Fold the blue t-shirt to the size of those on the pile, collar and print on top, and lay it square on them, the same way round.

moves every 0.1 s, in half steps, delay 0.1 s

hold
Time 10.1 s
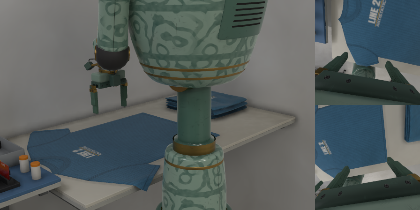C515 R506571690500600499572501569110e536530626 L461597609501600500572500569110e472538538

hold
Le482498498
hold
hold
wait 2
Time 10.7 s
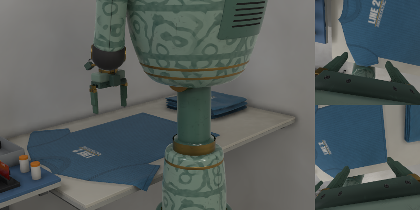C515 R506572690500600499572501569110e536530626 L461597609501600500572500569110e470537538

B500497500
B500489500
B500479500
B500470500
B500464500
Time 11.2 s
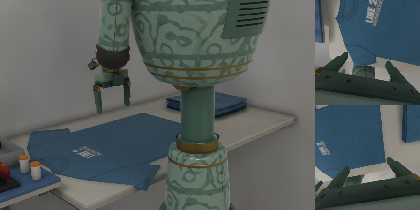C515 R512571696500600500572500570110e542530632 L466597615501600500572499569110e476538543

R504500502 L504498502 B500459500
B500458500
B500460500
B500464499
B500470499
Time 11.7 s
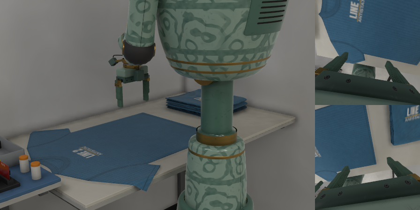C515 R528572711500600499572501569110e558530647 L483597630501600500572500569110e491538558

B500480500
B500490500
hold
hold
hold
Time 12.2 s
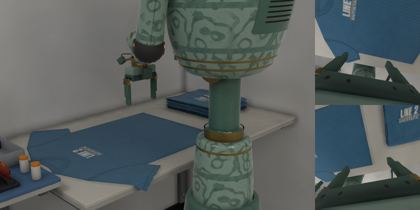C515 R531571715500600499572500569110e562530651 L486597634501600500572500569110e495538562

hold
hold
R502500500500498500500
R502498502504494496500
R507498507507488491500
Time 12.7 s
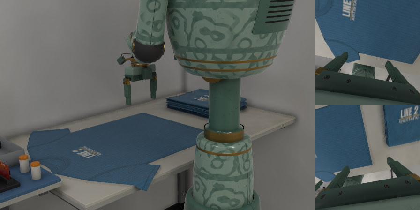C515 R532571715501600500571499571110e562530651 L486597634501600500572500569110e495538562

R514498513511480489500
R518496516512470484500
R521494522516462478500
R521492526519456470500
R522488530520448463500
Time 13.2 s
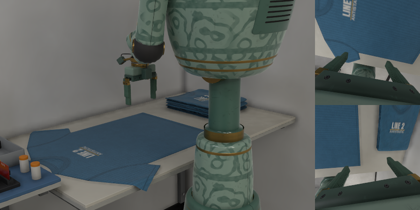C515 R537570721517597516544478587110e565531652 L486597634501600500572500569110e495538562

R522482534519440459500
R520476536520432451500e529508507
R516472534519428441500e533508506
R508466533518422433500e533508504
R496462531519418425500e535510504
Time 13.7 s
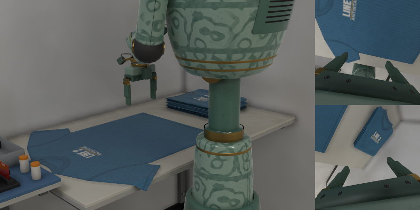C515 R541564730539576552466460585110e572533653 L486597634501600500572500569110e495537562

R480458522521416417500e539510504
R461454513522414413500e543508503
R437452499526410410500e547506503
R411450480532406410500e551506506
R389448461542404409500e556500516
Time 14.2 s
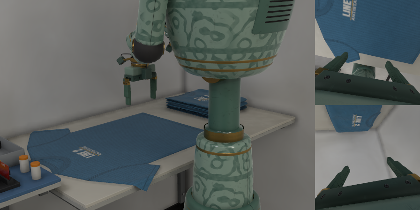C515 R527551732520529593402510518110e584535654 L486597634501600500572500569110e495538562

R379450446553400403500e562490531
R383462431565400398500e570480546
R399492411573402397500e575468558
R426530386576402394500e578458561
R460572368577404396500e577450559
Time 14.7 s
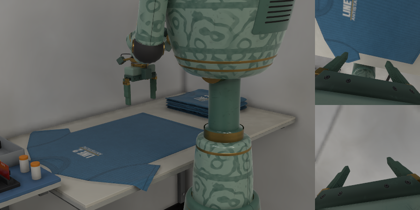C515 R499547710439493579465592481110e602529666 L486597634501600500572500569110e495538562

R490592366572410407500e566450549
R500582383564418424500e546460535
R491554406556428443500e525476521
R476528428549436458500e507490511
R471514445547442468500e496498504
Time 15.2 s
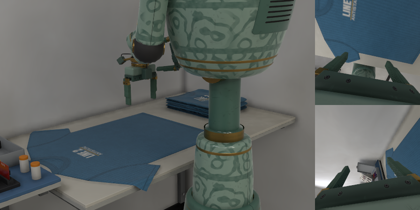C515 R495565681404518520525589539110e612521673 L486597634501600500572500569110e495538562

R477508454543446473500e492500503
R488512463543448471500e492500501
R499516470545450471500e492502501
R510518479545450473500e492502501
R519524490543452473500e492502499
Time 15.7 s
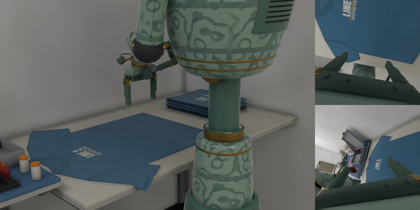C515 R494570671411543487515556582110e611522673 L486597634501600500572500569110e495538562

R528526497543454471500e492502499
R537528506541456471500e494504499
R544526515539456471500e494504499
R551524522539458469500e494502499
R554522528537462470500e494502499
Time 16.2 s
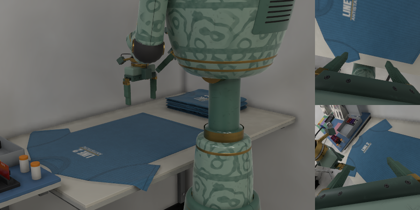C515 R504577674435572476486520597110e609523672 L486597634501600500572500569110e495537562

R556520534533464470500e494504499
R557516538531464470500e494504499
R557512540529466470500e494502499
R557506542525470473500e494502499
R557502542523474473500e496502498
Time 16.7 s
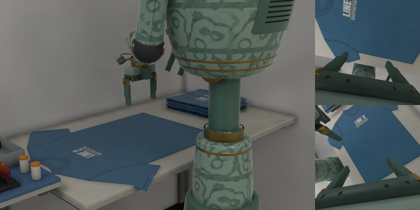C515 R520581684464592482457501590110e608523672 L486597634501600500572500569110e495538562

R555500542521476473500e496502498
R551498540519478476500e494502499
R547496537518480478500e496502498
R542494533514482480500e496502498
R538492530512486480500e496502498
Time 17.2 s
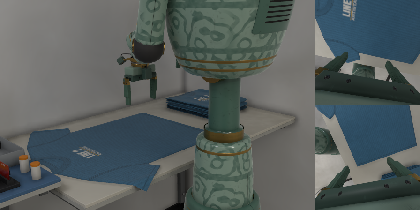C515 R533580694487599493438497579110e608524671 L486597634501600500572500569110e495537562

R531492525510488483500e496502500
R525492521509490487500e496502500
R520494516507492489500e498502498
R515496510505494491500e500500498
R511496507
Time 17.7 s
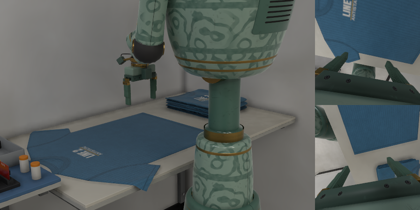C515 R540579700499600500431500572110e607524671 L486597634501600500572500569110e495538562

R504498504
hold
hold
L498498496500502500500
L493498495500504500500
L489496491500508500500
